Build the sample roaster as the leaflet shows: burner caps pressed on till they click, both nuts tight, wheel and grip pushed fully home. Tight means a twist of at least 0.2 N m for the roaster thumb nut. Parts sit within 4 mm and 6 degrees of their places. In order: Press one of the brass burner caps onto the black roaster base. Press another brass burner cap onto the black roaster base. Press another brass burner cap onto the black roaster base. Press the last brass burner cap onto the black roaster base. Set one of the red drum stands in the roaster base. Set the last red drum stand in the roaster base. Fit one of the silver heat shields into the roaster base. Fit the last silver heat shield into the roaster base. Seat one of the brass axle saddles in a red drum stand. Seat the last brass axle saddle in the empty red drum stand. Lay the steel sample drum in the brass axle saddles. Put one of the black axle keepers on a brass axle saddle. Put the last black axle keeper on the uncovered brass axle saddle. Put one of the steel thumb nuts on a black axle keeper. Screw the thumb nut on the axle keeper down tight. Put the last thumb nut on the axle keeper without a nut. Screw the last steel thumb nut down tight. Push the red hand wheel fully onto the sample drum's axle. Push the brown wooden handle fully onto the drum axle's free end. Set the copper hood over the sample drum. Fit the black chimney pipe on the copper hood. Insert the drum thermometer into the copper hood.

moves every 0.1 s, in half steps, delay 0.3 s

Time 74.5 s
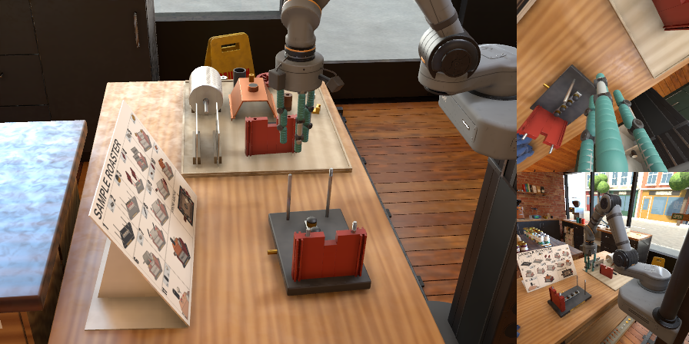C533 R524673560500600499486501599041e566559559

R479502607
R479504607
R480506604
R481508602
R483510587501498502500
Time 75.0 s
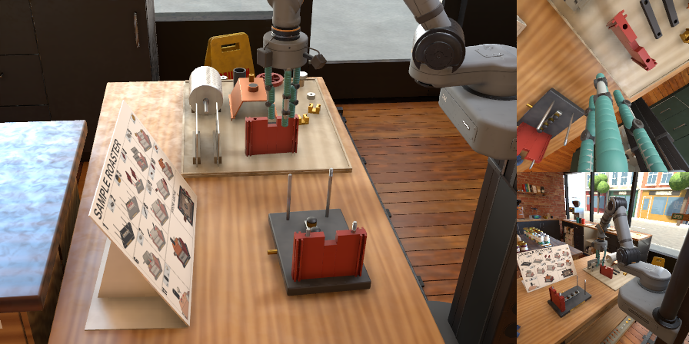C533 R518674590500600499485501599041e561561578

R487512566
R491516542
R495516522
R497512508
R498508501
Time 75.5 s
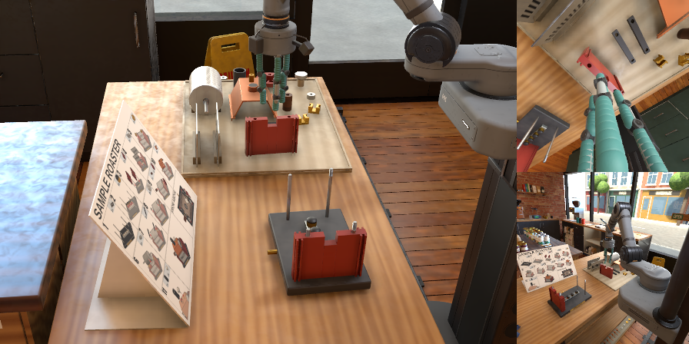C533 R515677611500600499484501599041e556566593

hold
R502502499
hold
R500500500
hold
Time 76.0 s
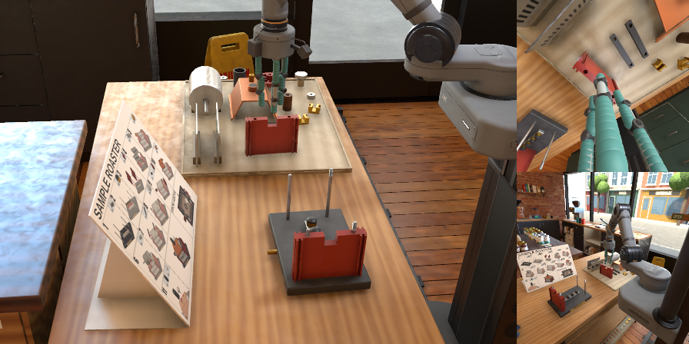C533 R514679612500600500484500599041e555567594

hold
R500508500
R500516500
R499526498501500497500
R499532498
R499536498
